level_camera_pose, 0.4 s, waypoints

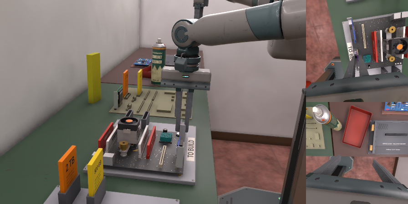R 247 140 1632, 0 100 0, 27 0 96, 128. L 93 334 759, 0 100 0, -99 0 15, 12. Base. Camera 411, 1 33 95, 100 -3 0
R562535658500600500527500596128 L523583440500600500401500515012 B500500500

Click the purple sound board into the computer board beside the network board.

L523584440499600499401500515000
